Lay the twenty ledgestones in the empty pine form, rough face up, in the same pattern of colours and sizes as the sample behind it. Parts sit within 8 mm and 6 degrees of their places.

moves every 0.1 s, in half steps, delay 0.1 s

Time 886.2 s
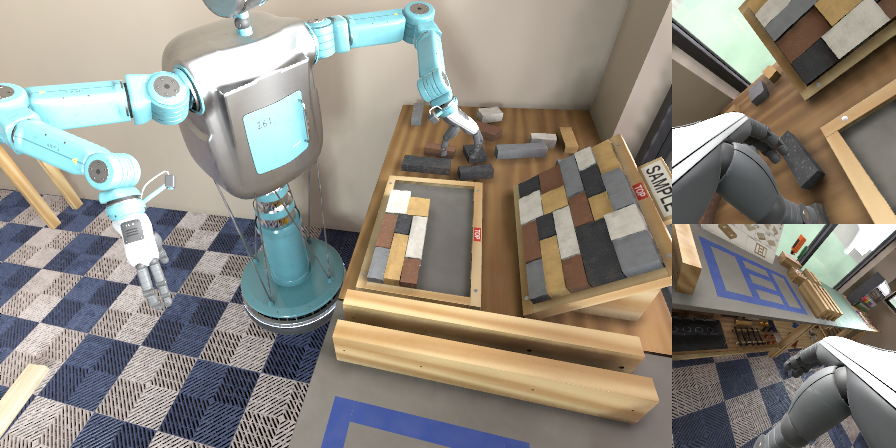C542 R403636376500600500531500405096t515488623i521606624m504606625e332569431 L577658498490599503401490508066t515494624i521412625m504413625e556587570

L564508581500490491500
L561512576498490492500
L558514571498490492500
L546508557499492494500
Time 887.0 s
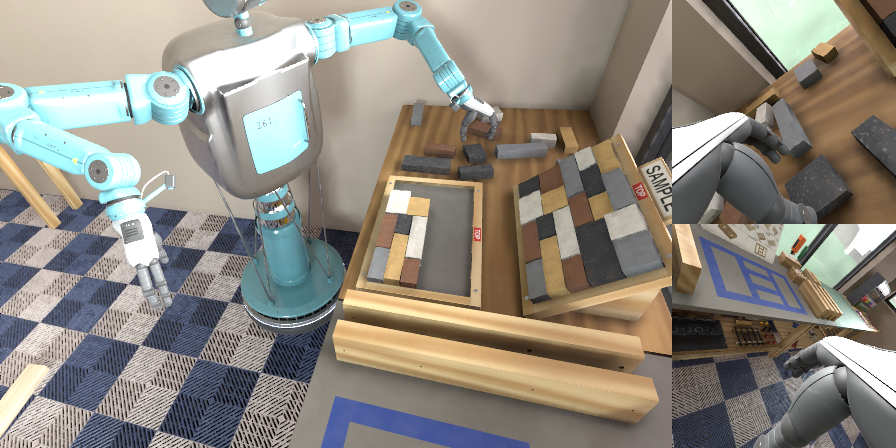C542 R403636376500600500531500405096t515488623i521606624m504606625e332569431 L598661524500600500400500496066t515494624i521412625m504413625e549589588

hold
L500524500500504500500e506496490
L502548499502506499500e507502487
L502548499
L500536500
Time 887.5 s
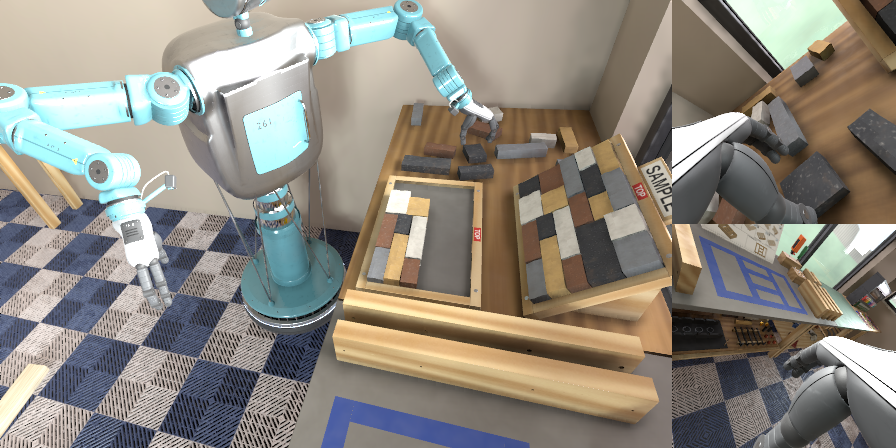C542 R403636376500600500531500405096t515488623i521606624m504606625e332569431 L599666524500600500400500498066t515494624i521412625m504413625e550589587

L500524500
L500520500
L500514500
L500508500
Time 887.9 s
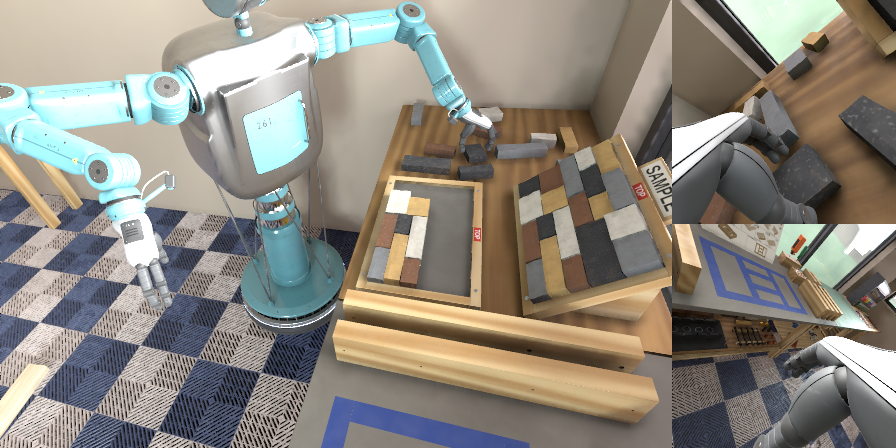C542 R403636376500600500531500405096t515488623i521606624m504606625e332569431 L599672524500600501400500498066t515494624i521412625m504413625e551590585

hold
hold
hold
Lt500495500i500505500m500505500
hold
